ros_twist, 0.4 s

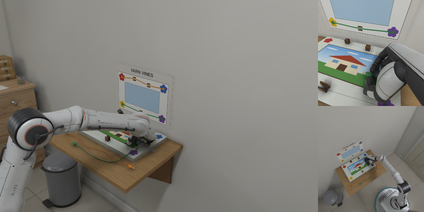R 727 56 25, 0 52 -85, 100 0 0, 7, tips 25 46 155, 25 84 157, 9 64 90, -15 61 80, -31 59 72. Base. Camera -66 -666 690, 75 54 -39, 60 -80 4

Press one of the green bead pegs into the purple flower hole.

twist: {linear: {x: 0.000, y: 0.000, z: 0.000}, angular: {x: 0.00, y: 0.00, z: 0.00}}
gripper: {position: 0.015}
thumb: {thumb_x: -0.003, thumb_y: -0.006, thumb_z: 0.000}
index: {index_x: 0.000, index_y: 0.009, index_z: 0.000}
middle: {middle_x: 0.000, middle_y: -0.003, middle_z: 0.029}
ring: {ring_x: 0.003, ring_y: -0.012, ring_z: 0.023}
little: {little_x: -0.001, little_y: -0.004, little_z: 0.014}
cmd_vel: {linear: {x: 0.000, y: 0.000}, angular: {z: 0.000}}
